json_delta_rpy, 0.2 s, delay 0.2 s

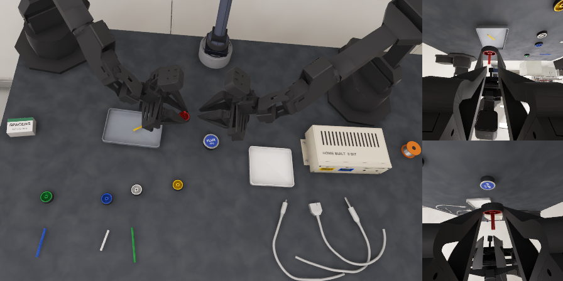R 293 -63 118, -3 77 -64, -100 -5 -2, 29. L 301 -20 159, -2 -84 -54, 100 -3 1, 16. Camera 695 -54 844, -43 8 -90, -11 98 14

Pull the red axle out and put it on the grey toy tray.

{"right": {"position": {"x": 0.1, "y": 0.3, "z": 0.1}, "grip": 0.28}, "left": {"position": {"x": -4.7, "y": -15.2, "z": -10.2}, "rotation": {"roll": 0.0, "pitch": 0.6, "yaw": 0.1}}}
